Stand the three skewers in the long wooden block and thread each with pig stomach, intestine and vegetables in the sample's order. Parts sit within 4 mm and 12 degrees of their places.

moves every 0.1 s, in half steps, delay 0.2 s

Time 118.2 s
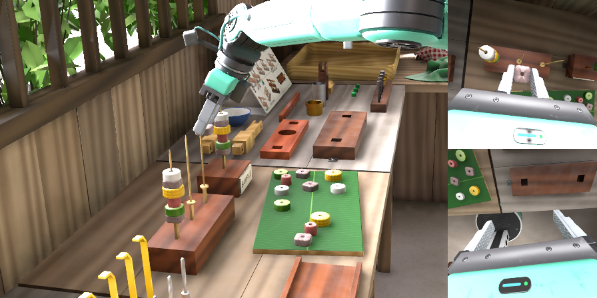C519 R575576668500600500517500599110e652542718 L484589549453587515529499596030e558525461

L501498497
hold
hold
L496498500
L488496503
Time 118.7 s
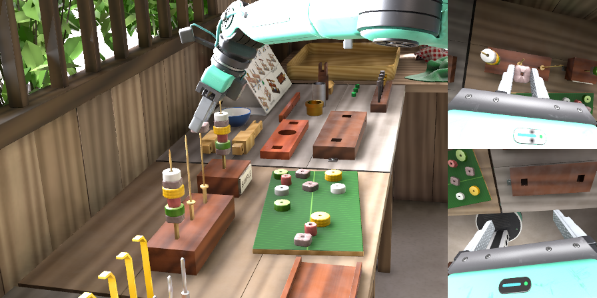C519 R575576668500600500517500599110e652542718 L484588549452587515529500596030e558525461

L477498508
L471500508
L475504507
L482508503
L491514499
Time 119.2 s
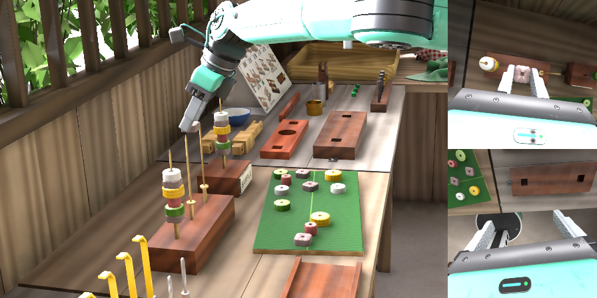C519 R575576668500600500517500599110e652542718 L478589551452587515529500596030e556527466

L499518498e496502511
L504522498e495506509
L504528498
L501546497
L501562497
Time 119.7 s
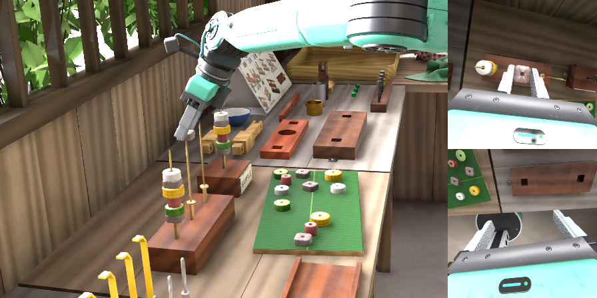C519 R575576668500600500517500599110e652542718 L476594551452587515529500596030e555529467

L501572497
L502578499e489538516
L502580499e490536517
L502576499
L503564497
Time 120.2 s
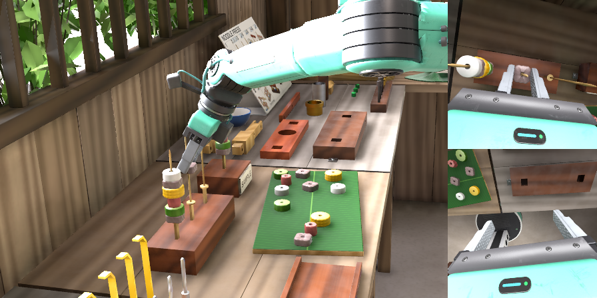C519 R575576668500600500517500599110e652542718 L476613551452587515529500596030e553538469

L503550497
L501530497
L502516499
hold
hold
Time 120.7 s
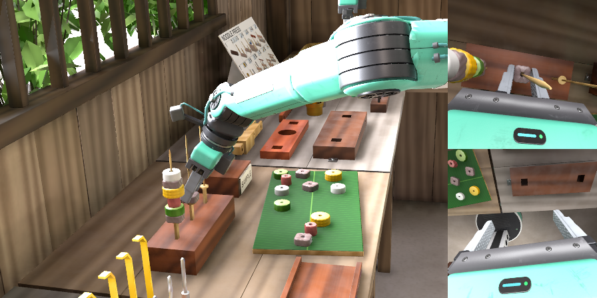C519 R575576668500600500517500599110e652542718 L476626551452587515529500596030e552544471

L503498497
hold
L501498497500498500517
hold
hold
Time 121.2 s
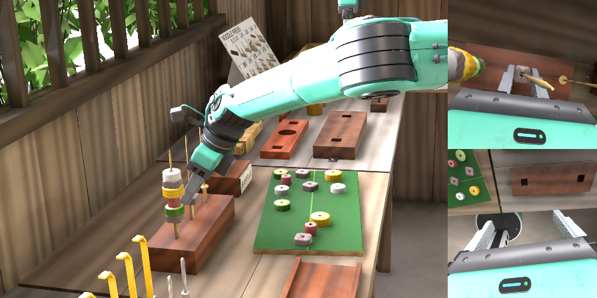C519 R575576668500600500517500599110e652542718 L476626551452587514529500596033e552544471

hold
L506498498
L521496493
L540494487
L568492490
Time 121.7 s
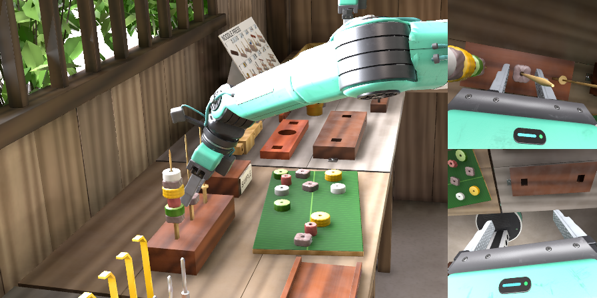C519 R575576668500600500517500599110e652542718 L478626551452587514528500596047e552544470

L591494498e510484472
L597504528e502486499
L591512554
L586520574
L583520577
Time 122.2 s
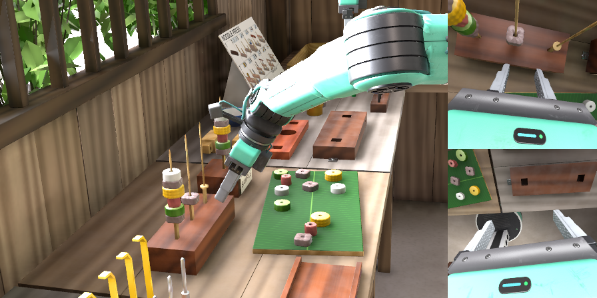C519 R575576668500600500517500599110e652542718 L499626556452586515528500596047e553541467

L583522577
L582522574
L567528560500500500500
L553532547
L532526528
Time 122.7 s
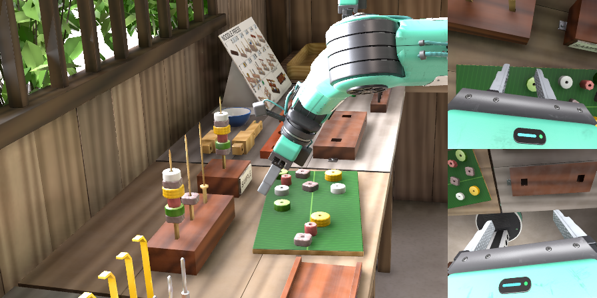C519 R575576668500600500517500599110e652542718 L519632575452587514528500596047e549546482

L516514513
L505504502
hold
L501500497
hold
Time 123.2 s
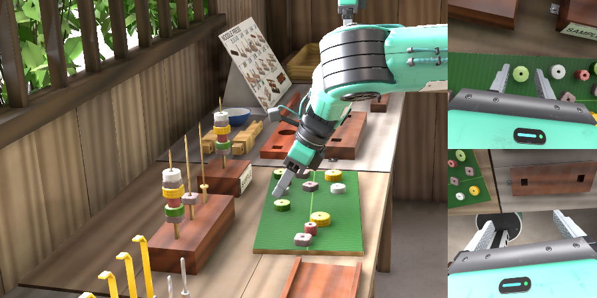C519 R575576668500600500517500599110e652542718 L523636579452587514528500596047e549549487

hold
L502508499
L502522499
L503532497
L503532497
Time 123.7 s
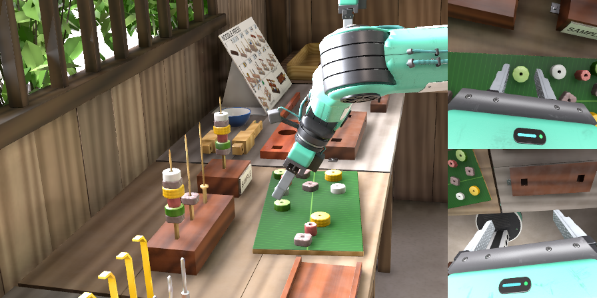C519 R575576668500600500517500599110e652542718 L523639580452587514528500596047e549551487

L502526499e499510509
L502514499e499504509
L502504499
hold
hold
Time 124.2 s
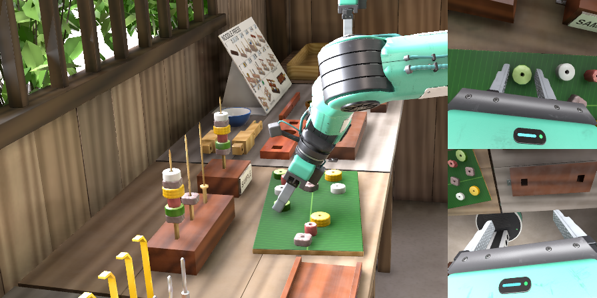C519 R575576668500600500517500599110e652542718 L523645580452587514528500596047e549554489

hold
hold
hold
L501496497
hold
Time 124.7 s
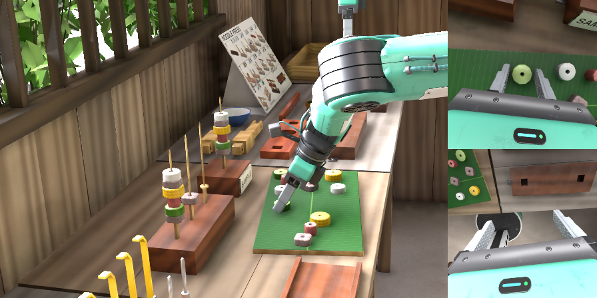C519 R575576668500600500517500599110e652542718 L523645580452587514528500596047e549554489

hold
hold
L501498497500500500497
L501498497500500500496
L499498498500500500497
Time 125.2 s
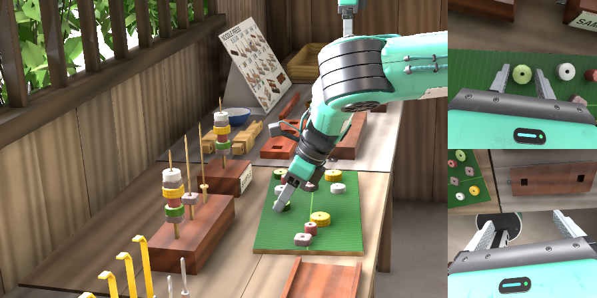C519 R575576668500600500517500599110e652542718 L523644579452587514528500596044e549553489

hold
L502498499500500500497
hold
L504498498500500500497
hold
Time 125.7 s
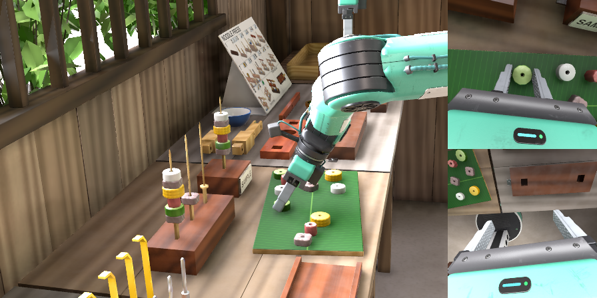C519 R575576668500600500517500599110e652542718 L523644580452587514528500596038e549553489

L501498497501500502497
hold
L501490497500500500500
L502474499
L496450495
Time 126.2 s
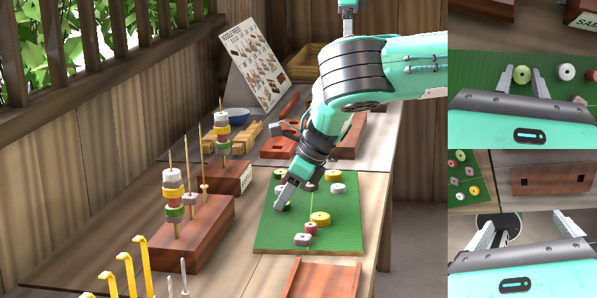C519 R575576668500600500517500599110e652542718 L523644579452587514528500596034e549553489

L487426486
L473414472
L457416460
L446422451
L440424447
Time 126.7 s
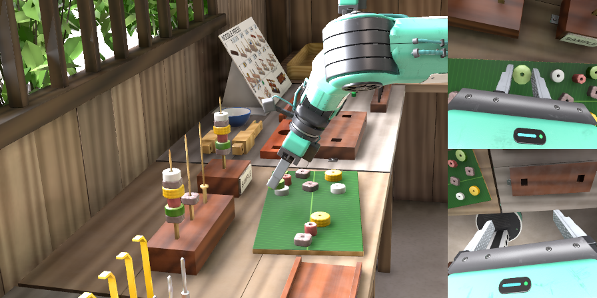C519 R575576668500600500517500599110e652542718 L518626575452587514528500596034e550542481

L440426447
L440428447e516462456
L442428447e518462460
L439428445
L440428447
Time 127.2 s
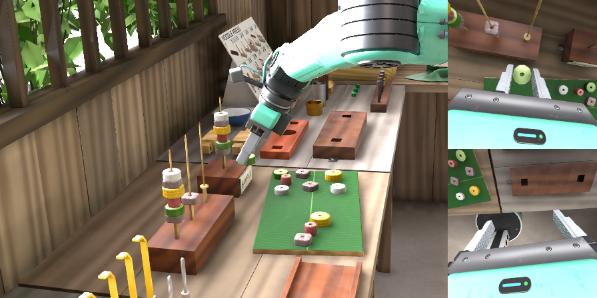C519 R575576668500600500517500599110e652542718 L502607561452587514528500596034e554531468

L438426448
L444436457
L452448469
L464464483
L475478493
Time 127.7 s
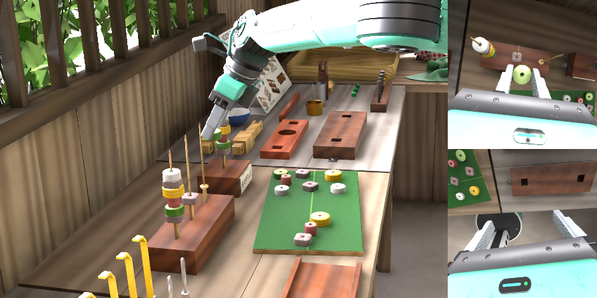C519 R575576668500600500517500599110e652542718 L487591550452587514528500596034e558527461

L488490498
hold
L501498497
hold
hold
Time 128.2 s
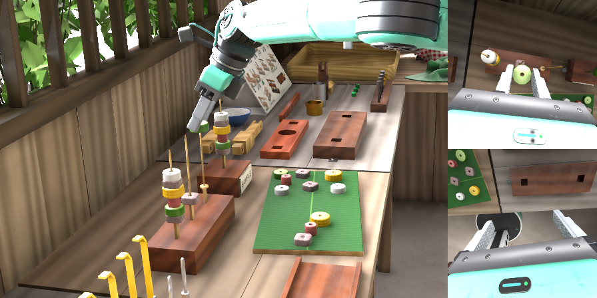C519 R575576668500600500517500599110e652542718 L483588549452587514528500596034e557526462

hold
L496498500
L488496503
L479498507e492504521
L475502508e491506524
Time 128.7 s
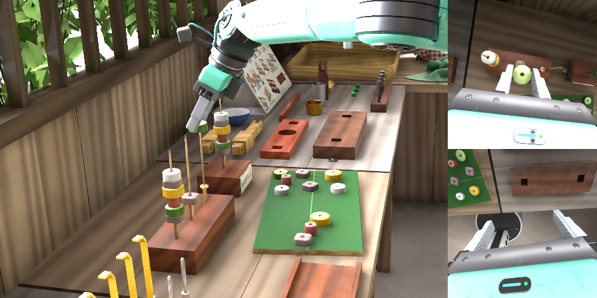C519 R575576668500600500517500599110e652542718 L481588549452587514528500596034e557526463

L477504508e491506524
L483508505
L492512501
L497518499
L501526497
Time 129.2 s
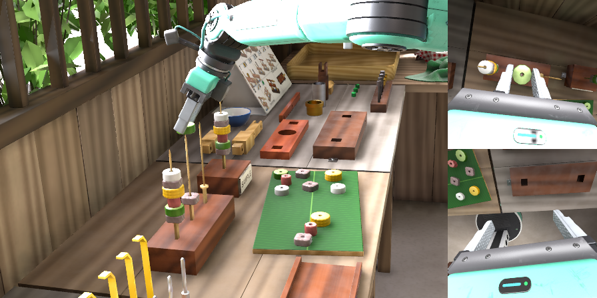C519 R575576668500600500517500599110e652542718 L476590551452587514528500596034e555528467

L501536497
L503554497
L501572497e492534508
L502588499e491542510
L502590499e490546513
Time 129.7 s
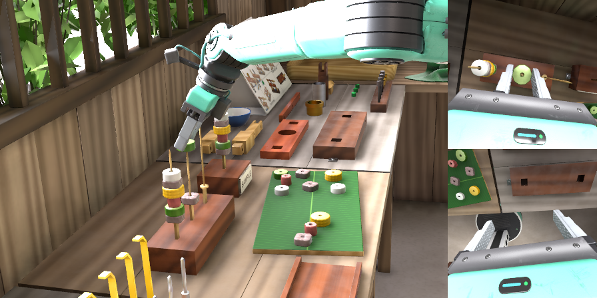C519 R575576668500600500517500599110e652542718 L476602551452587514528500596034e554534468

L503582497e492542512
L503560497e494532511
L502536499
L502518499
L502506499
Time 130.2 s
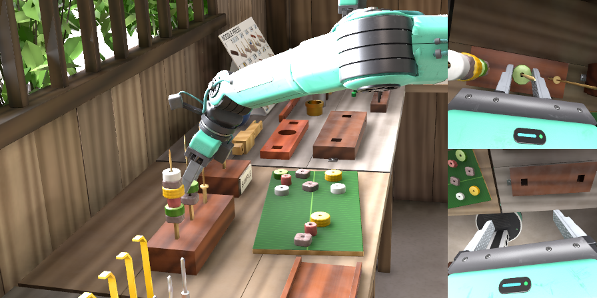C519 R575576668500600500517500599110e652542718 L476621551452587514528500596034e552542470

hold
hold
L503498497500500500512
hold
L501498497
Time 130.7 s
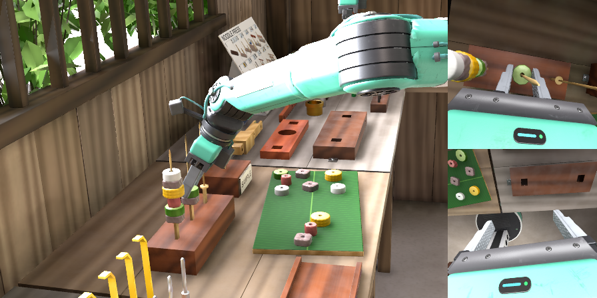C519 R575576668500600500517500599110e652542718 L476622551452587514528500596038e552543470

hold
L504498498
L519496494
L536492489
L561490489502502499500
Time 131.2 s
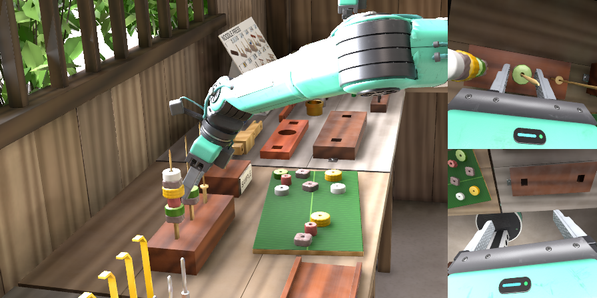C519 R575576668500600500517500599110e652542718 L477622551452587514528500596046e552543470

L577492497502504499500
L578500530500508500500e501492497
L568508562499512498500e490496533
L561514585499516498500e483502557
L557516591499518498500
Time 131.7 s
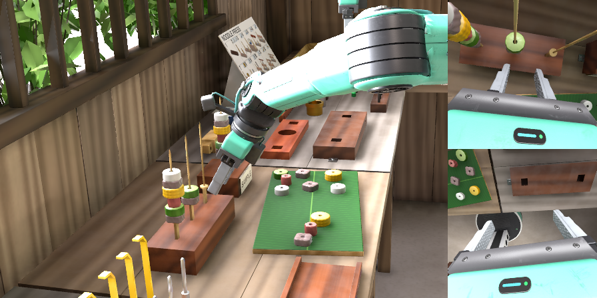C519 R575576668500600500517500599110e652541718 L494621557453587517534500594046e553540467

L558514595500518500500
L560514594500518500500
L557514593500518500500
L557514593500518500500
L558516595502518499500e493514579
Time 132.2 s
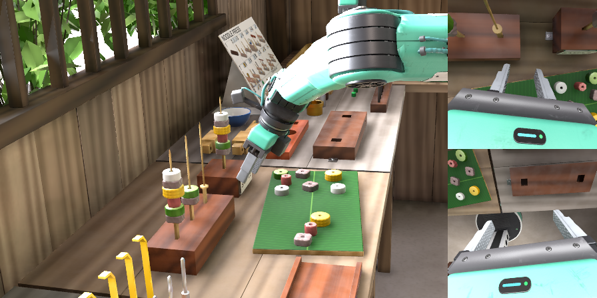C519 R575576668500600500517500599110e652542718 L509626581457587523548500588046e549543483

L557514593502518499500
L557516593501518502500
L553522588501516502500
L545526574503514501500
L534526553503512501500
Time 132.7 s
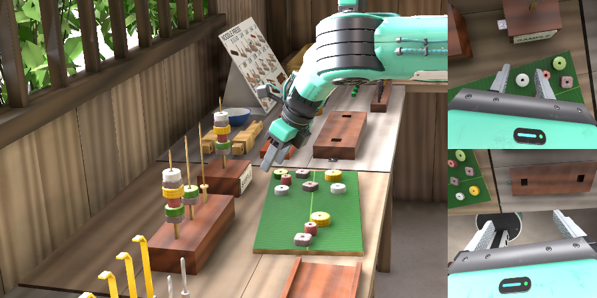C519 R575576668500600500517500599110e652542718 L523631606461587530561500579046e549547503

L522520532501508502500
L511512515500504500500
hold
L504500498
hold
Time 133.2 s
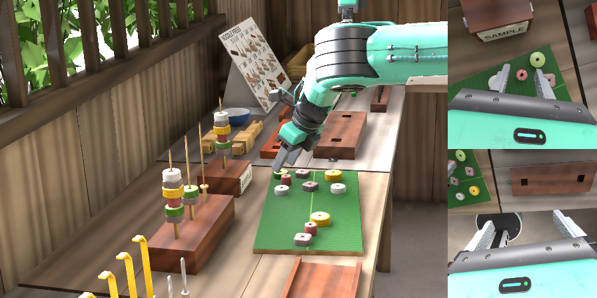C519 R575576668500600500517500599110e652542718 L528636615463587533566500575046e549552511

hold
L501510497501500502497
L504522498501500502496
L504532498
L504532498500500500497
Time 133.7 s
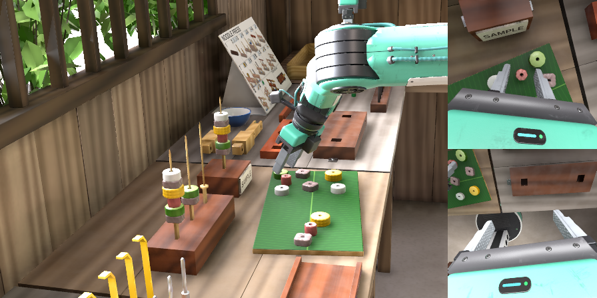C519 R575576668500600500517500599110e652542718 L529638615462586533566500575042e549553511

L504526498
L504514498500500500497
hold
L501500497
hold
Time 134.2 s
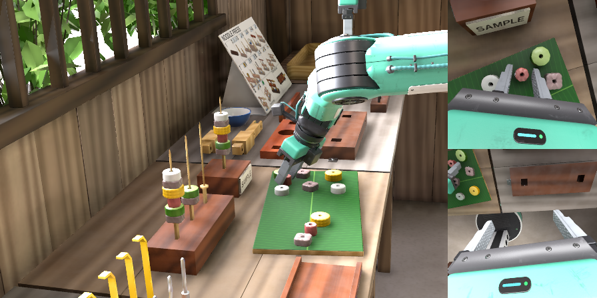C519 R575576668500600500517500599110e652542718 L529644615462587533566500575036e550557512

hold
hold
L503498497502500499497
L503498497502500499496
hold
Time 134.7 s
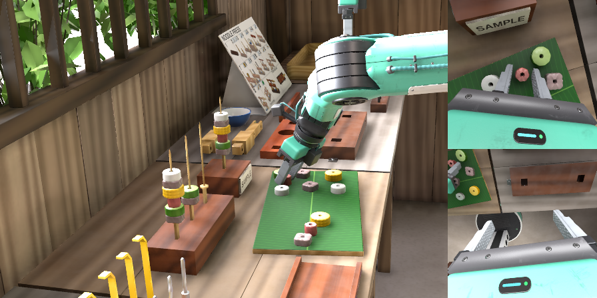C519 R575576668500600500517500599110e652542718 L529644615463587533566500575035e550557512

L502498499500500500497
hold
L502498499500500500497
hold
L501498497500500500497
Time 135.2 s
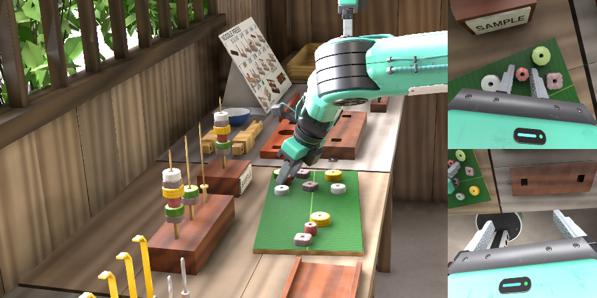C519 R575576668500600500517500599110e652542718 L529644615463587533566500575026e550557512

hold
L501498497501500502497
hold
hold
L502494499
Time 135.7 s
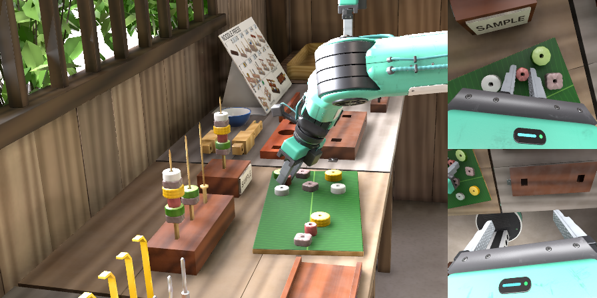C519 R575576668500600500517500599110e652542718 L529644615462586533566500575022e550557511

L502480499
L501462497e498474501
L494442485500498500500e496454486
Re497496499 L486426471499496498500e494450472
L470424450499492498500
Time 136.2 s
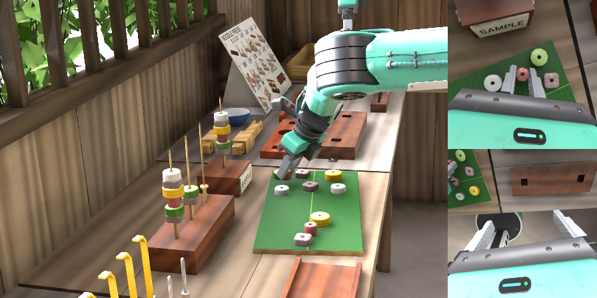C519 R575576668500600500517500599110e652542718 L528638614462586533566500575022e549552510

L457434431499488498500
L451440421500486500500
L449444417500486500500
L449446417499486498500
L449446417499484498500e508464438
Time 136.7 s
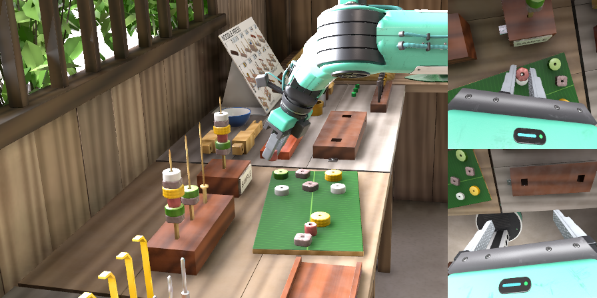C519 R575576668500600500517500599110e652541718 L517621597460587529558500582022e549541493

L449446417498484501500
L449448417498486501500
L449448417500486500500
L447444416500484500500
L449444417500484500500
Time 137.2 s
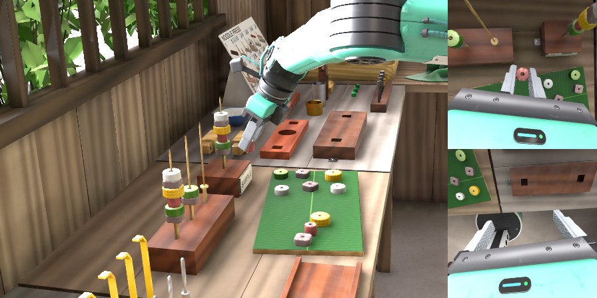C519 R575576668500600500517500599110e652542718 L504607576457587523547500589022e552533476

L450446419501486502500e517478453
L448448420501486502500e518478455
L447446423501486502500e516482462
L452454438500486500500
L459464456500490500500
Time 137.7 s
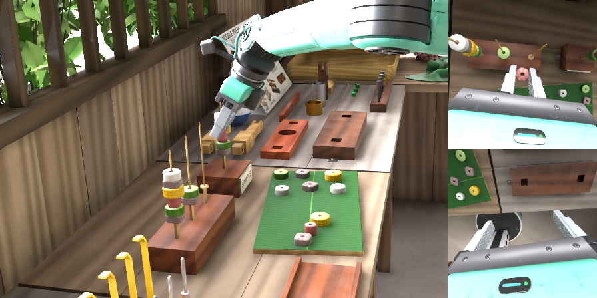C519 R575576668500600500517500599110e652541718 L490593555453587517534500594022e557527463

L471476478501494502500
L483486492499496503500
hold
hold
hold
